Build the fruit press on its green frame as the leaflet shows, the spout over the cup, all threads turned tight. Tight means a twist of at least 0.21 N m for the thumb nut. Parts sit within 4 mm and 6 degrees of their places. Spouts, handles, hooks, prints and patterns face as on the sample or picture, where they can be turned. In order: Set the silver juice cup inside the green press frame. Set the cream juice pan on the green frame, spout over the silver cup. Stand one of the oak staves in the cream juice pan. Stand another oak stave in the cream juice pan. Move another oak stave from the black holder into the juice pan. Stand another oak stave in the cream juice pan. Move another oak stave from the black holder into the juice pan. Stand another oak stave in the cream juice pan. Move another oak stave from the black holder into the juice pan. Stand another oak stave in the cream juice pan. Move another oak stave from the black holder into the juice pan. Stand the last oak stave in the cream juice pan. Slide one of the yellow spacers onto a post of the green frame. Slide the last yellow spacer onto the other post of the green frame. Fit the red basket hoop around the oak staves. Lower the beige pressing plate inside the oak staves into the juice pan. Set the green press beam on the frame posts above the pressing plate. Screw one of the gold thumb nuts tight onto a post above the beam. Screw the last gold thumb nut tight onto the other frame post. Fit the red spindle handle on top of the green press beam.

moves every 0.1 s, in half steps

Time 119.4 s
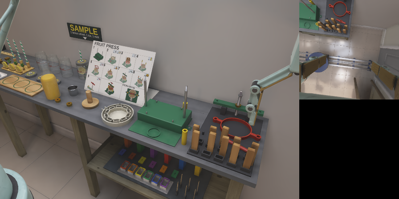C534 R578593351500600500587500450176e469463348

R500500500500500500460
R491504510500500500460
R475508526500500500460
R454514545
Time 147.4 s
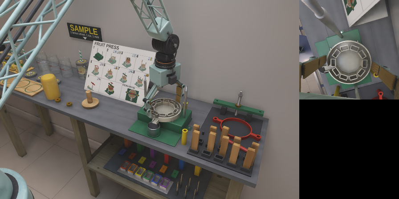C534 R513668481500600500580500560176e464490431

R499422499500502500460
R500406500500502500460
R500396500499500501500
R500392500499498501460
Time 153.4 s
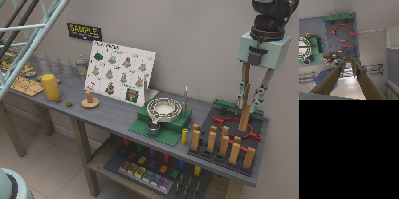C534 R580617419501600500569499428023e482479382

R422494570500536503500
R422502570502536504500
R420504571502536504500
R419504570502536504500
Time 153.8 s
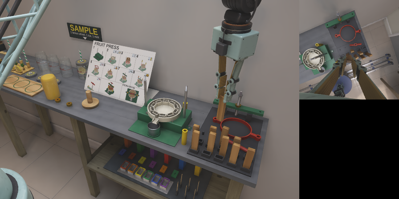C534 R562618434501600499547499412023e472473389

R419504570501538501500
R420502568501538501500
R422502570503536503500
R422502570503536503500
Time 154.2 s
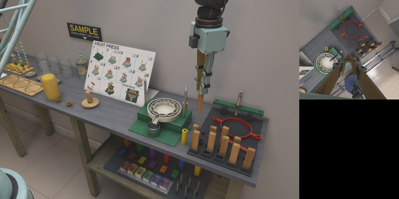C534 R545618450501600500520499402023e462468396

R419504570502536504500
R419504570502536504500
R420504568501536501500
R420502571501536501500
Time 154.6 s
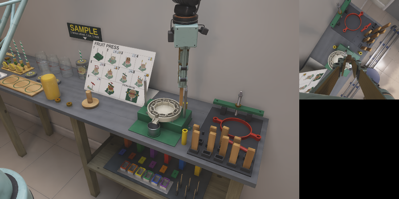C534 R527619465502600499492499400023e453466404

R420502571503536503500
R422504570503536503500
R420506568503538503500
R423514568502536504500
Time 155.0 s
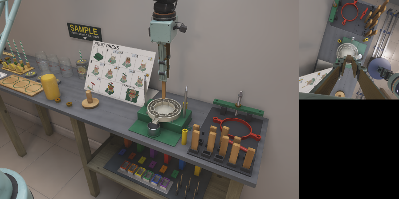C534 R510620480501600499464500407023e444465411

R434536559502530504500
R449558545503522503500
R472562526503514503500
R489546509
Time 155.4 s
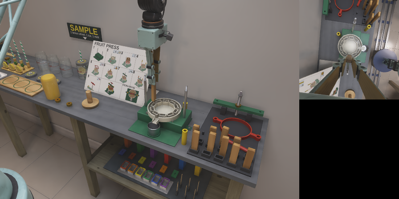C534 R500631488500600499451499413023e442469420

R500524500
R501508499
hold
hold
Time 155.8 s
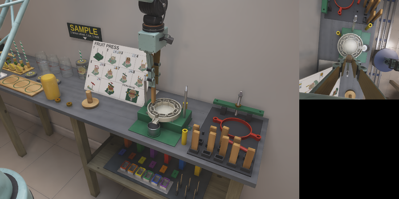C534 R501633488500600500451500413023e444470421

R500510500
R500518500
R500520503
R500514500501500499500
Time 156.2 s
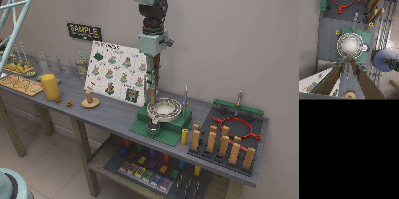C534 R500636488500600500451500413023e445471422

R500518500
R500524500
R500524500
R500518500
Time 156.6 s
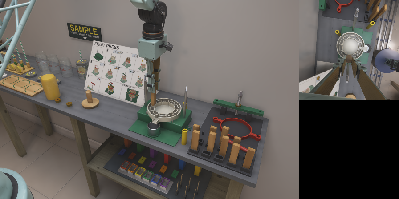C534 R500641488500600500451500413023e446473424

R500508500
hold
hold
R500502500500500500510
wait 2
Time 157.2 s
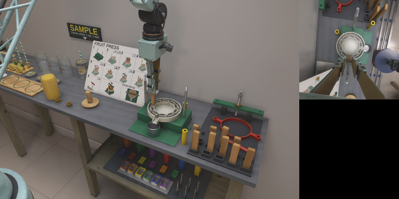C534 R501641488500600501451500413026e446473424

hold
hold
hold
hold
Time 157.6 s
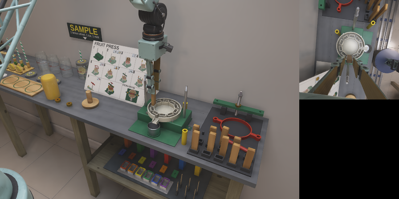C534 R501642488500600501451500413034e446473424

hold
hold
hold
hold
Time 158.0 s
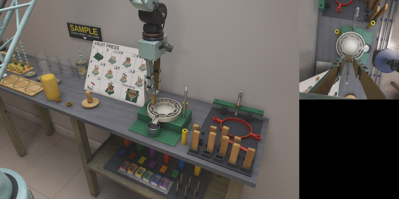C534 R501641488500600501451501413033e446473424

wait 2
R500496500
R501478499500498500500
R505458491500496500500
R518442473500488500500
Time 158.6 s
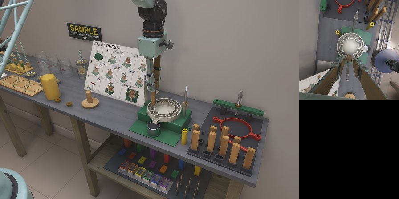C534 R501637487500600501452501412034e445471422

R533440454500478500500
R545462438499470501500
R551490428499464501500
R555510426497464500500
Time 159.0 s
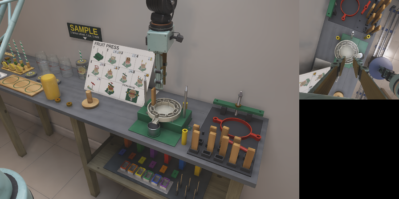C534 R510629475500600501472501404034e447466412

R555512423499464499500
R555516429499464499500
R558516429499464499500
R558514429497462497500
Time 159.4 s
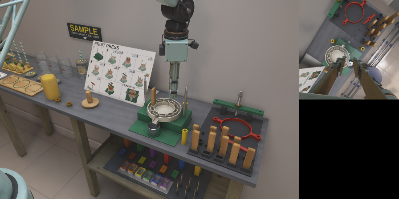C534 R522632459499600502499502400034e454467404

R560514430497462497500
R560514433497464497500
R561514431497464497500
R561514431499464499500
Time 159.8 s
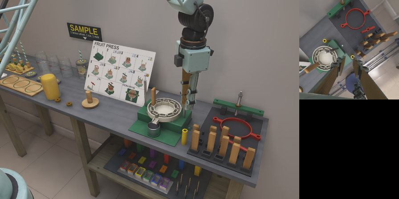C534 R535634444499600501528501404033e463469397

R563516436499464499500
R563516436497464497500
R564514437497464497500
R567514437497464497500
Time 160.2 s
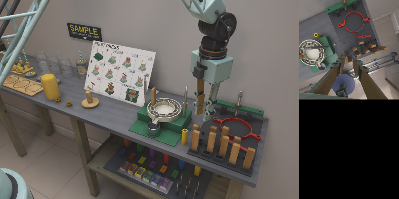C534 R549638430499600501553501415034e472473391

R569514438497464497500
R569514438500462497500
R567516440500464497500
R568514442498466496500
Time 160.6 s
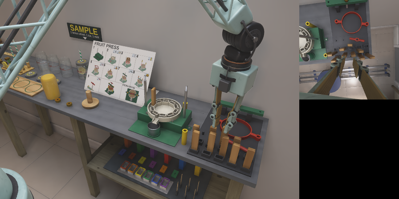C534 R564641416498600501575502434034e482479384

R564512450498468496500
R550510459497474497500
R532506473497482497500
R516504488
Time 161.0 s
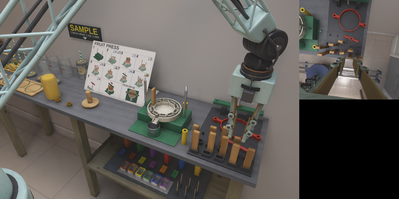C534 R575643407499600500587501450034e489483379

hold
hold
hold
hold
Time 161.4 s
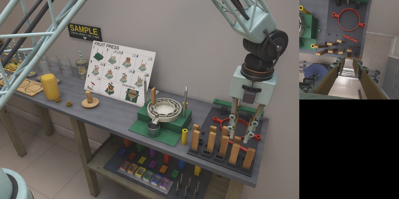C534 R575643407500600500587500450034e489483380

hold
R500514500500498500500
R500530500
R501542501
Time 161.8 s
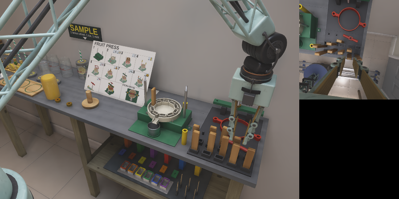C534 R575646407500600500587500451033e490485380

R500544500
R500536500
R500524500
R500508500
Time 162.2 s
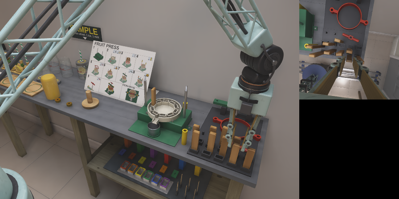C534 R575654407500600500587500451034e493489381

hold
R500500500
R500500500500500500487
hold
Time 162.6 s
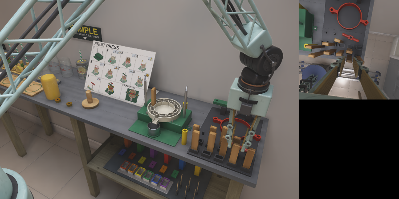C534 R575654407500600500587500451031e493489381

hold
hold
hold
R500500500500500500495
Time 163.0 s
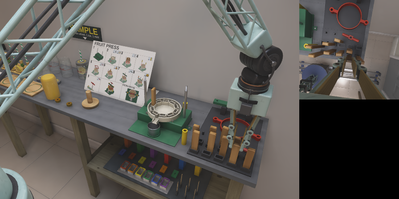C534 R575654407500600500587500451023e493489381

hold
hold
R500478500
R500452500
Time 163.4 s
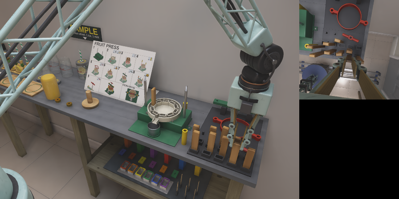C534 R575651407500600500587500451023e493488381

R500420500
R499404501
R488396505500506503500
R474400509500512503500
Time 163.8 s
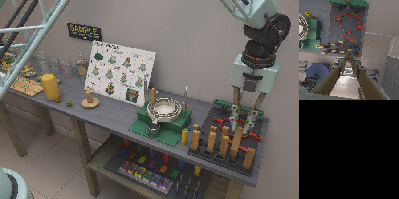C534 R574630407501600500586500448023e483478378

R454414518499522501500
R438432525499532501500
R430456534499536501500
R430476537500536503500
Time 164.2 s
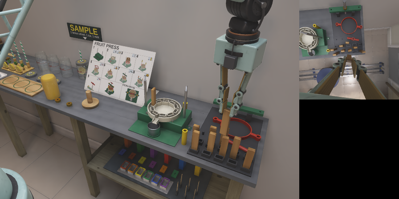C534 R560617413502600500571498430023e469467378

R433490539502536504500
R437498540502538504500
R442502544500538503500
R445502547500538503500
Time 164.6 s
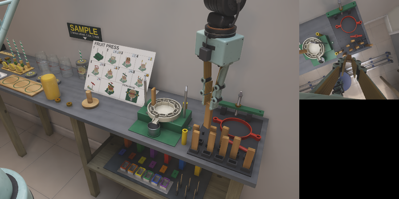C534 R547616422501600499549499413023e461463382

R448502550500538503500
R453502552503536503500
R456502555503536503500
R461500556501536501500
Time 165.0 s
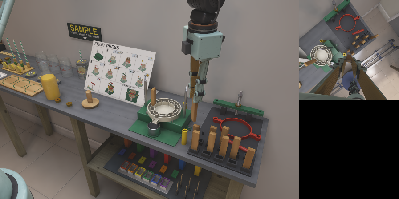C534 R537617434501600500522499402023e455461387

R465500560501536501500
R467500564501538501500
R471500565501538501500
R474500568501536501500
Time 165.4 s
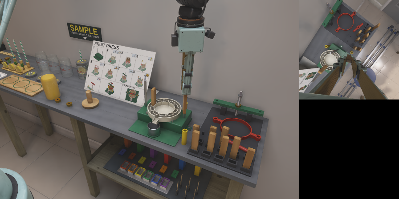C534 R530617448501600499493499400023e452462394

R478502569503536503500
R481504572504536501500
R487510574503536500500
R490522577503536500500
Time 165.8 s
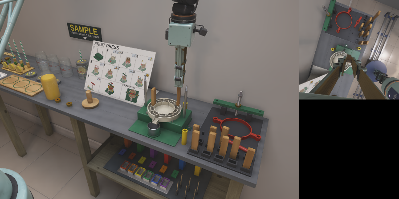C534 R526618464500600499466499406023e452465403

R493546571503532500500
R496566555503526500500
R499564534504514498500
R501548514504506498500
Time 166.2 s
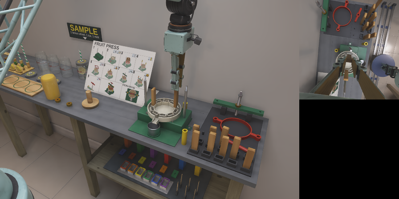C534 R526631474500600499451499413023e456473413

R500524500
R500508497
hold
hold
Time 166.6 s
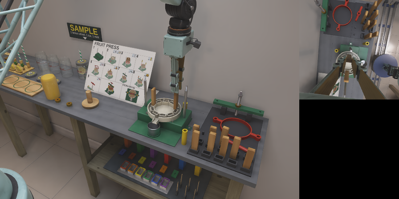C534 R526633474500600501451501413023e457473414

R500508500499498501500
R500516500
R500520500
R500518500
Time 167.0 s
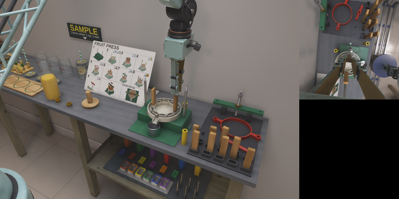C534 R526636474499600500451500413023e458475415

R500520500
R500524500
R500522500
R500518500
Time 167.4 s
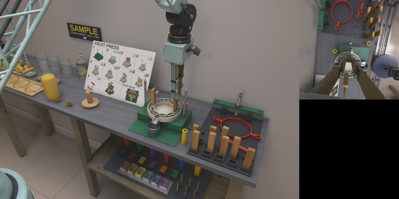C534 R526640474499600500451500413023e460477416

hold
R500502500
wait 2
R500500500500500500510
hold
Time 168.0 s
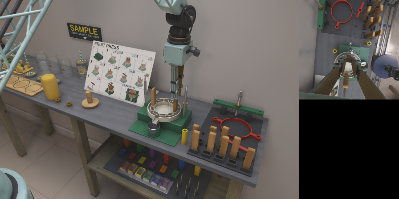C534 R526641474500600500451500413024e460477417

hold
hold
hold
hold
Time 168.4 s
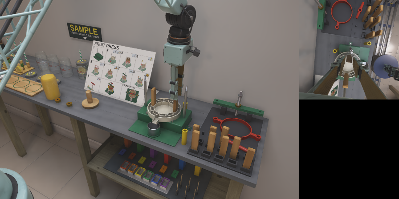C534 R526641474500600500451500413034e460477417

hold
hold
hold
R500478497
R498454490500500503488
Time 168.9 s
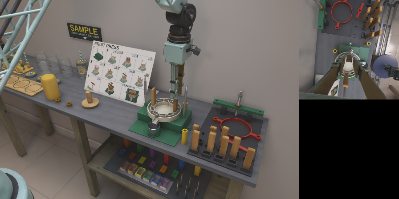C534 R526638474500600500451500413034e460476416

R492434466503500505500
R491436441505502510500
R492460413508502515500
R500492398510500519500
